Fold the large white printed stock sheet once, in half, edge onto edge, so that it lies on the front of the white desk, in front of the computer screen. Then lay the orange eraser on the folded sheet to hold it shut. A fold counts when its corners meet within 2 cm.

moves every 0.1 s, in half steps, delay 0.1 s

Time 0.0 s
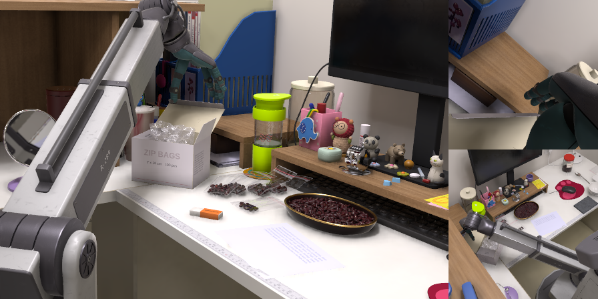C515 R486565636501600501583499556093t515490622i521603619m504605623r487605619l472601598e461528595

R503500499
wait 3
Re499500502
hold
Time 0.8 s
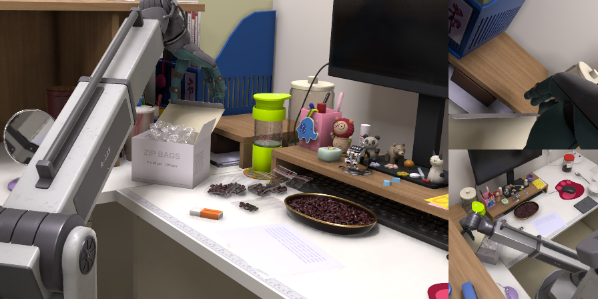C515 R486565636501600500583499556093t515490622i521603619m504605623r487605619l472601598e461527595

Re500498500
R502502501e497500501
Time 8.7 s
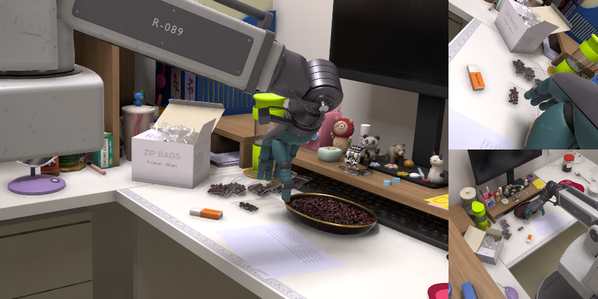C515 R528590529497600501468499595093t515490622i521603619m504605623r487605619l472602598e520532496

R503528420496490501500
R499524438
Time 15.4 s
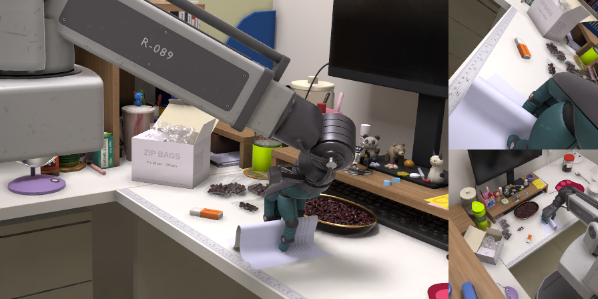C515 R529606511497600499462500593018t515528621i520562622m504561622r488558620l472560608e522545483

R503490499502498501500t501509498i500495500m500497500
R503480499506498502500t501510497i500494499m500497499l500499500
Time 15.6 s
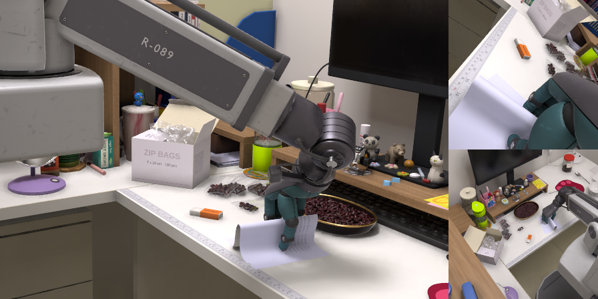C515 R529606511497600499462500593015t515530621i520561622m504560622r488557620l472559608e522545483

R503470499508498503500t501508498i500495499m500496499r500498500l500498500
R502456501511496506500t500506499i500495499m500496499r500497500l500496499
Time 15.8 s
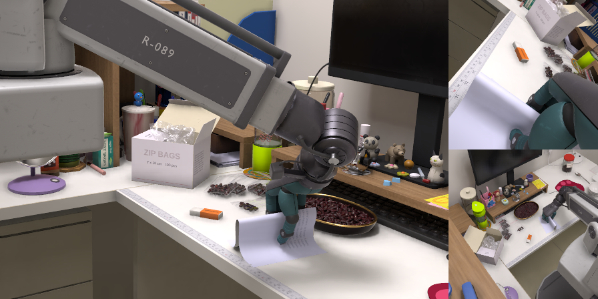C515 R529603511497600502461497592006t516537619i520557622m504557622r488556620l472558608e522544482

R503442499513494507500r500497500
R502446501516492508500t500504500i500496499m500496500r500496500l500496499
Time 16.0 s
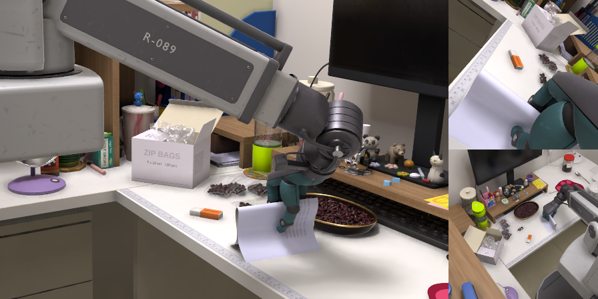C515 R529596511494600507459491591000t516540619i521554621m504554621r488554620l472555607e524539480

R499460502522492510500t500501500i500497499r500496500l500497500
R496480505527490514500t499500501i500498500r500496499l500497500
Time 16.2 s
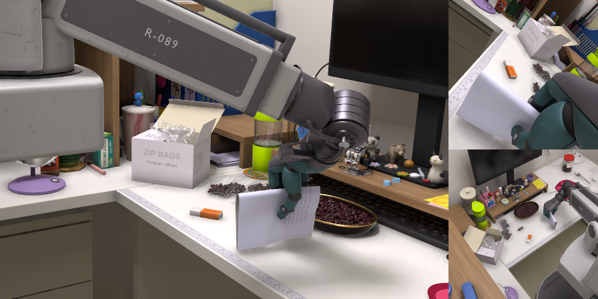C515 R529591511491599514457483589000t516540619i521554621m504553622r488551620l472553607e526537478

R495496507528488516500t499499501m500498500l500497500
R495506509529488519500t499498501i500499500r500498500
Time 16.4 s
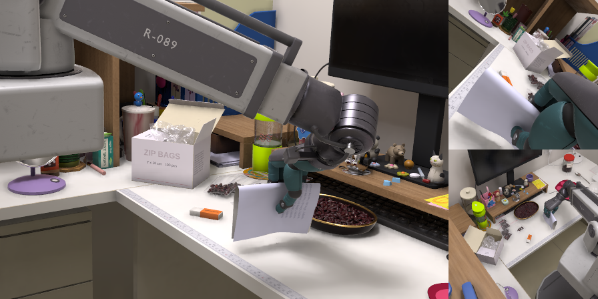C515 R528590512486597521455475586000t516539620i521553621m504552622r488550619l472552607e527539477

R494508511529488519500m500499501r500498500
R494508511529486519500t500499501
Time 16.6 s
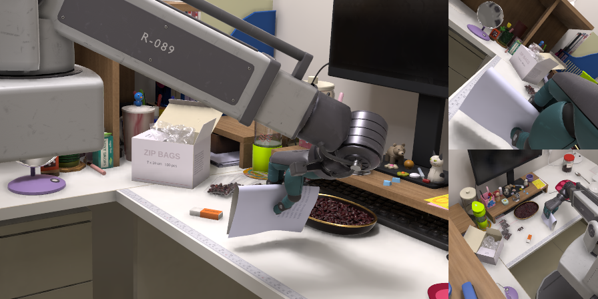C515 R527591513479593531453463580000t515538621i521553621m504551622r488549619l472550606e530543476

R495508509527488518500
R495508507524490517500
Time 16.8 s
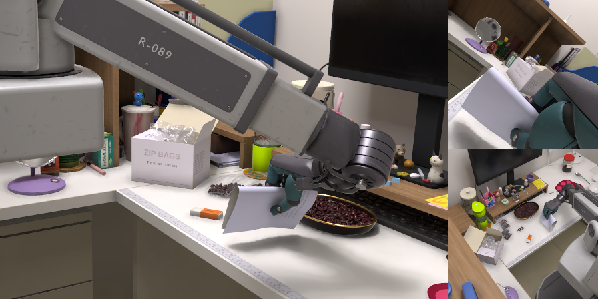C515 R526591514471587539452451573000t515537621i521553621m504551623r488548619l472550606e533549475

R495508507519492513500m500499500
R495506507516492510500
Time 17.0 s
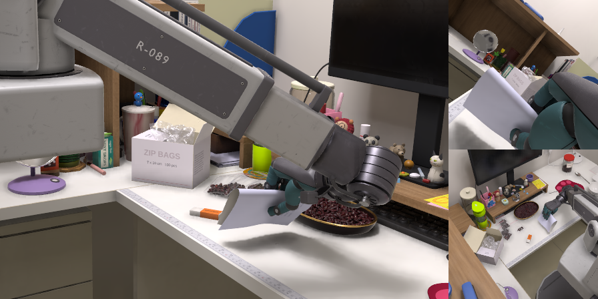C515 R525592516464581546453441566000t515537621i521553621m504551623r488547619l472550606e537556475

R496506505516494510500
R499504504510496508500
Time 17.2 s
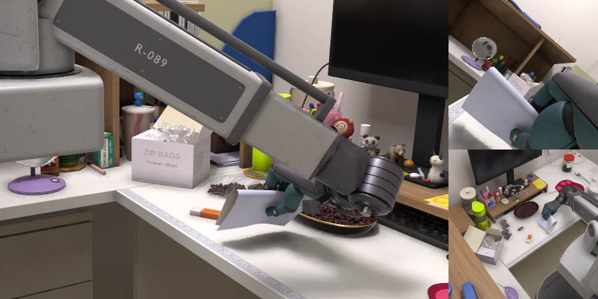C515 R524592516461578549453438562000t515537621i521553621m504550623r488547619l472550606e537558475

R501502503505498504500
hold
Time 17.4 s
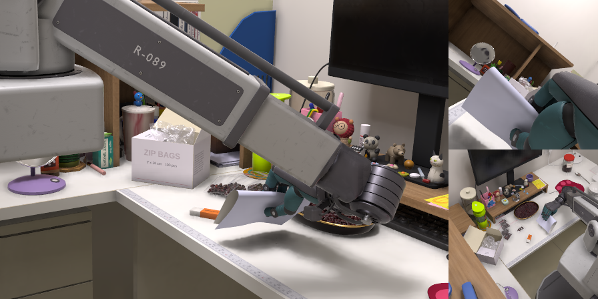C515 R524593516458575551454434560000t515537621i521553621m504550623r488547619l472550606e538561475

hold
R504510495
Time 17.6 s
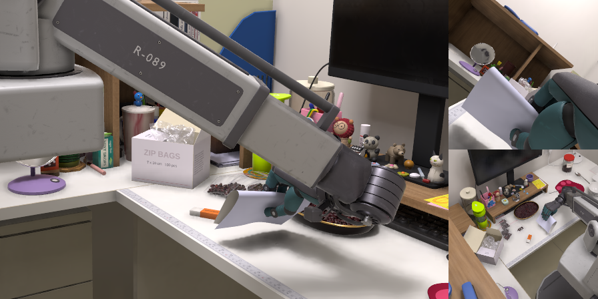C515 R524593517458575551454434559000t515537621i521553621m504550623r488547619l472550606e539561475

R508522488
R515526482
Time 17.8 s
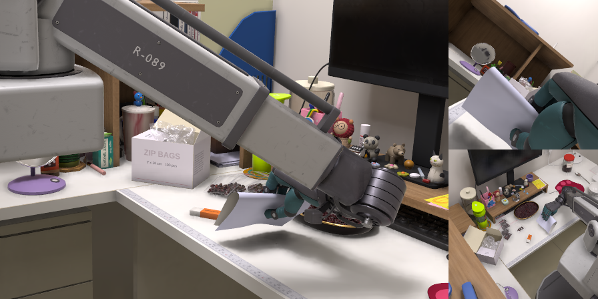C515 R524594516458575551454434559000t515537621i521553621m504550623r488547619l472550606e539562475

R518522479496498499500
R521520478490498492500
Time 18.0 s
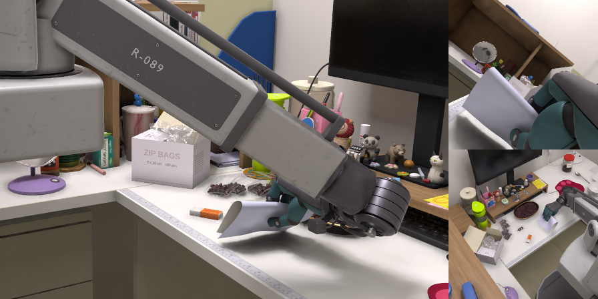C515 R526597514458575551454434559000t515537621i521553621m504550623r488547619l472550606e540564473

R521520478485500488500
R518518479480500484500
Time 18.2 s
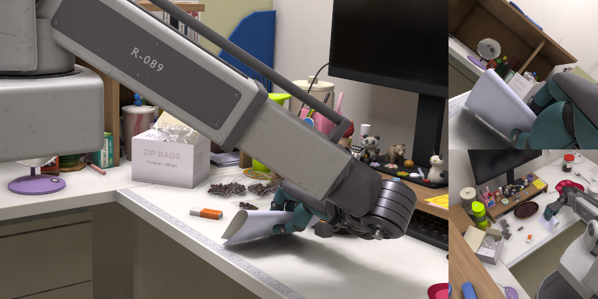C515 R528599511460579547451438562000t515537622i521553621m504550623r488547619l472550606e542565472

R514516484475500480500
R510514489473500480500
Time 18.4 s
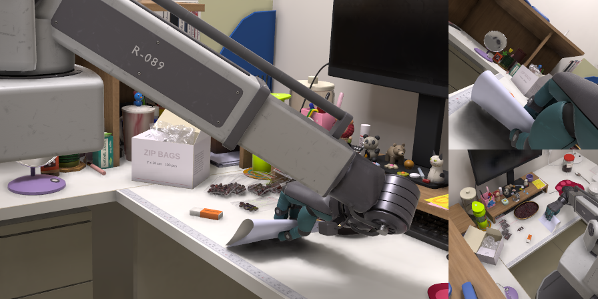C515 R530601508465584541448446566000t515537622i521553621m504550623r488547619l472550606e543563471

R506512494471500479500r500501500
R503512499472500477500t500494501i501507502m500508502r499509502l498507501
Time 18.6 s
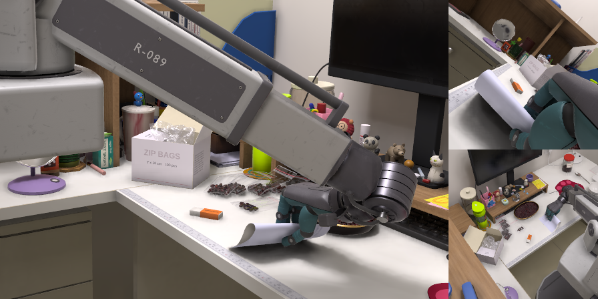C515 R531603507472590532444457571000t515537622i521553621m504550623r488547619l472550606e542559472

R499512504470500477500t500484501i501519503m500519502r499521502l498519502
R498508506469500478500t500478500i500521502m500526500r499528501l499527501
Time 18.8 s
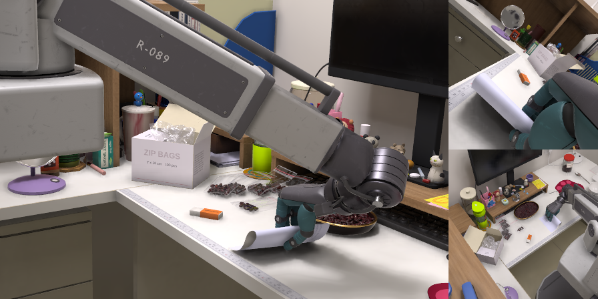C515 R531605507480595523441470575008t515534622i521557622m504555624r487553620l471554607e539555474

R499506504471500479500t500482500i500521501r501522499l502525498
R499506502471500479500t499484499i500513499m500514498r501511498
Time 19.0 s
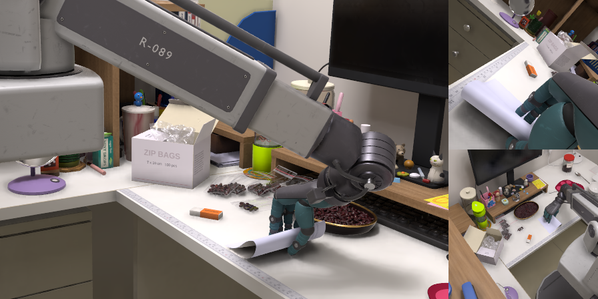C515 R531605507487599511439483578035t516522622i521572624m504572624r486572621l470573608e536551478

R500506500473500480500t499487500r501508498l502507498
R503504499480500484500t499490499r500505499
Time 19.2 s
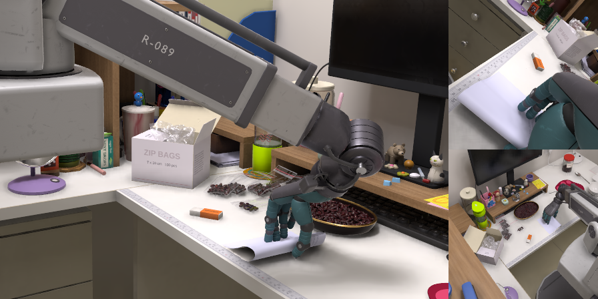C515 R531606507495600501439496579052t515514622i521581623m504580623r487578620l472582606e532547482

R503500499487500489500t500502500i500504500m500496500r500501500l500499500
R505502498490500492500t501511500i499501501m500494500r500496500l500496501
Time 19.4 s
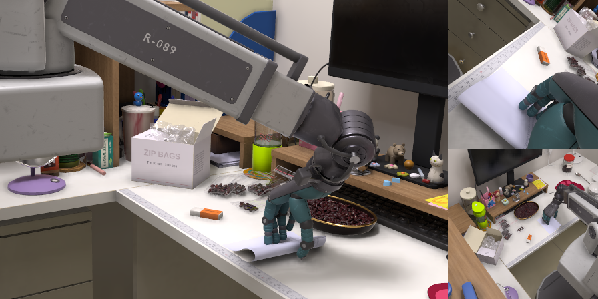C515 R532606506500600495439504579059t515508621i521582623m504582623r487582619l472583606e529545485

R505502498491500495500t500499501i500499500m500501500r500501500l500501500
R506502496493500495500t500499501
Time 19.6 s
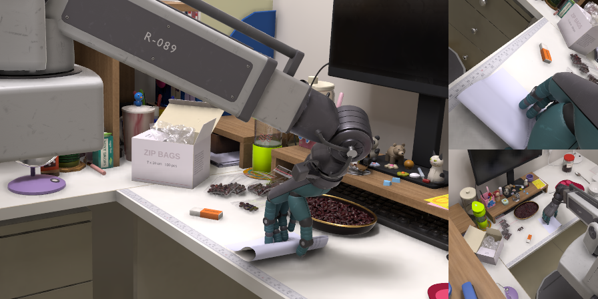C515 R532606506503600491439509579051t515515622i521584623m504578622r487580619l472581607e528544486

R504502495493500495500t500498500
R504502495491500495500t500504499i500502500m500497500r500498500l500498500
